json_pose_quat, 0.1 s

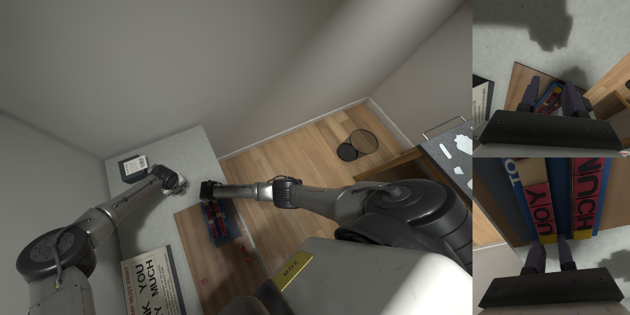R 388 -35 43, 2 -1 -100, 33 94 0, 23. L 500 61 169, 0 0 -100, 0 -100 0, 40. Base. Head -40 69. Camera 203 -36 966, 28 -23 -93, -64 -77 0
{"right": {"position": [0.388, -0.035, 0.043], "rotation": [0.009, 0.168, 0.986, -0.001], "gripper": 0.023}, "left": {"position": [0.500, 0.061, 0.169], "rotation": [0.001, -1.000, 0.002, 0.001], "gripper": 0.040}, "base": [0.000, 0.000, 0.000], "head": [-0.694, 1.199]}

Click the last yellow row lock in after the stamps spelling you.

{"right": {"position": [0.388, -0.034, 0.039], "rotation": [0.007, 0.168, 0.986, 0.000], "gripper": 0.022}}
